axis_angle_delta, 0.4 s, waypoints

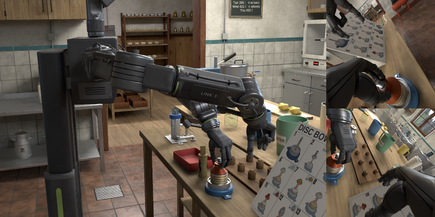R 516 -440 201, 0 0 -100, 70 71 0, 65, tips 13 0 105, 20 78 106, 5 78 105, -8 34 55, -18 32 50. L 453 -277 99, 0 -2 -100, -51 86 -2, 25, tips 13 -21 105, 20 -59 105, 5 -59 105, -9 -36 47, -18 -35 43. Base. Camera 157 -1349 546, 10 97 -23, 99 -11 -2

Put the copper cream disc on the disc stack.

right position: 0.0 0.0 0.0; rotation: -0.99 -0.07 -0.08 0.1; gripper: 6.5; thumb: 0.0 0.0 0.0; index: 0.0 0.0 0.0; middle: 0.0 0.0 0.0; ring: 0.0 0.0 0.0; little: 0.1 0.0 0.0
left position: 0.0 0.0 0.0; gripper: 3.2; thumb: 0.0 0.4 0.0; index: 0.0 -0.4 0.0; middle: 0.0 -0.4 0.0; ring: 0.0 0.0 0.0; little: 0.0 0.0 0.0
base: 0.0 0.0 0.0
